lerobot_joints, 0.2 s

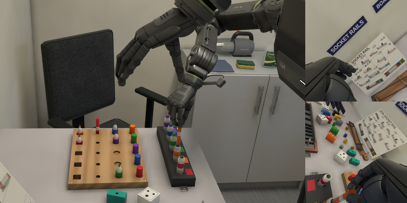R joints 54 67 -87 137 33 -50 43, 365 -143 170, 0 0 -100, 75 66 0, 5, tips 13 29 104, 20 46 106, 6 48 105, -8 34 53, -18 33 48. L joints -24 132 34 107 101 -54 46, 529 266 486, 0 0 -100, -100 0 0, 81, tips 13 10 103, 18 -89 104, 3 -90 105, -11 -90 102, -24 -88 86. Torso joints 838. Base. Camera 621 836 720, -15 -89 -43, -99 13 7
{"right_j1.pos": 53.8, "right_j2.pos": 66.9, "right_j3.pos": -87.2, "right_j4.pos": 137.2, "right_j5.pos": 33.0, "right_j6.pos": -50.0, "right_j7.pos": 42.8, "right_grip.pos": 7, "right_thumb_x.pos": 12.9, "right_thumb_y.pos": 29.3, "right_thumb_z.pos": 104.3, "right_index_x.pos": 20.2, "right_index_y.pos": 46.1, "right_index_z.pos": 105.6, "right_middle_x.pos": 5.7, "right_middle_y.pos": 48.5, "right_middle_z.pos": 105.3, "right_ring_x.pos": -7.9, "right_ring_y.pos": 33.7, "right_ring_z.pos": 53.5, "right_little_x.pos": -17.6, "right_little_y.pos": 32.8, "right_little_z.pos": 47.9, "left_j1.pos": -23.8, "left_j2.pos": 131.6, "left_j3.pos": 34.0, "left_j4.pos": 107.3, "left_j5.pos": 101.1, "left_j6.pos": -53.7, "left_j7.pos": 45.7, "left_grip.pos": 100, "left_thumb_x.pos": 12.6, "left_thumb_y.pos": 10.3, "left_thumb_z.pos": 103.3, "left_index_x.pos": 17.8, "left_index_y.pos": -89.0, "left_index_z.pos": 104.3, "left_middle_x.pos": 3.4, "left_middle_y.pos": -89.5, "left_middle_z.pos": 105.2, "left_ring_x.pos": -10.6, "left_ring_y.pos": -90.1, "left_ring_z.pos": 102.1, "left_little_x.pos": -23.7, "left_little_y.pos": -87.9, "left_little_z.pos": 85.7, "t1.pos": 837.7, "forward.pos": 0.0, "left.pos": 0.0, "turn_left.pos": 0.0}

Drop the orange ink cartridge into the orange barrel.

{"right_j1.pos": 52.5, "right_j2.pos": 67.3, "right_j3.pos": -87.3, "right_j4.pos": 137.1, "right_j5.pos": 30.7, "right_j6.pos": -48.4, "right_j7.pos": 43.6, "right_grip.pos": 0, "right_thumb_x.pos": 12.5, "right_thumb_y.pos": 31.7, "right_thumb_z.pos": 103.8, "right_index_x.pos": 19.8, "right_index_y.pos": 44.6, "right_index_z.pos": 105.1, "right_middle_x.pos": 5.7, "right_middle_y.pos": 47.1, "right_middle_z.pos": 104.7, "right_ring_x.pos": -8.0, "right_ring_y.pos": 33.8, "right_ring_z.pos": 53.4, "right_little_x.pos": -17.5, "right_little_y.pos": 32.8, "right_little_z.pos": 47.7, "left_j1.pos": -23.8, "left_j2.pos": 131.6, "left_j3.pos": 34.0, "left_j4.pos": 107.3, "left_j5.pos": 101.2, "left_j6.pos": -53.7, "left_j7.pos": 45.7, "left_grip.pos": 100, "left_thumb_x.pos": 12.6, "left_thumb_y.pos": 10.3, "left_thumb_z.pos": 103.3, "left_index_x.pos": 17.8, "left_index_y.pos": -89.0, "left_index_z.pos": 104.3, "left_middle_x.pos": 3.4, "left_middle_y.pos": -89.5, "left_middle_z.pos": 105.2, "left_ring_x.pos": -10.6, "left_ring_y.pos": -90.1, "left_ring_z.pos": 102.1, "left_little_x.pos": -23.7, "left_little_y.pos": -87.9, "left_little_z.pos": 85.7, "t1.pos": 837.7, "forward.pos": 0.0, "left.pos": 0.1, "turn_left.pos": 0.0}
